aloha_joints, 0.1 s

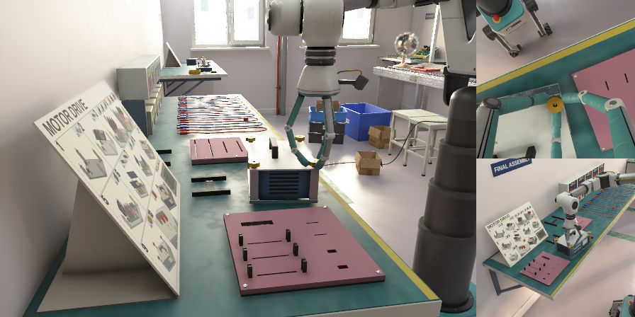R joints 80 13 -90 80 -100 86 -141, 505 85 96, 0 0 -100, 88 48 0, 21, tips 0 -18 199, 15 8 199, -13 9 199. Torso joints 420. Base. Camera 876 765 361, -27 -91 -32, -96 29 -1
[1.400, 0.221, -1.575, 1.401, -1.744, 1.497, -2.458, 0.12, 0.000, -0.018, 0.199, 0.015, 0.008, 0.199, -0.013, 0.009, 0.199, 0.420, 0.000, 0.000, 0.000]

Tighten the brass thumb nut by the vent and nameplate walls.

[1.370, 0.222, -1.532, 1.401, -1.778, 1.528, -1.837, 0.03, 0.000, -0.005, 0.195, -0.003, -0.002, 0.193, 0.001, -0.001, 0.192, 0.420, 0.000, 0.000, 0.000]
